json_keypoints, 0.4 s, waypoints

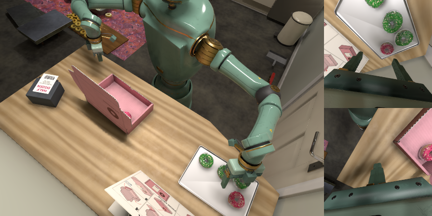R 440 -172 109, -1 0 -100, 46 89 0, 0. L 428 684 143, 24 25 -94, -79 61 -4, 84. Base. Camera 766 557 873, -41 -33 -85, -73 68 8
{"right": {"points": [440.9, -172.2, 229.2, 435.6, -180.8, 109.2, 444.7, -163.0, 109.2]}, "left": {"points": [398.3, 654.2, 254.9, 386.3, 716.0, 140.2, 469.0, 652.9, 144.8]}, "base": [0.0, 0.0, 0.000]}

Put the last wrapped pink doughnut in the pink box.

{"right": {"points": [440.9, -172.3, 229.2, 435.6, -180.9, 109.2, 444.7, -163.1, 109.1]}, "left": {"points": [395.9, 696.8, 220.7, 376.6, 763.4, 109.8, 465.6, 709.4, 110.7]}, "base": [0.0, 0.2, 0.000]}
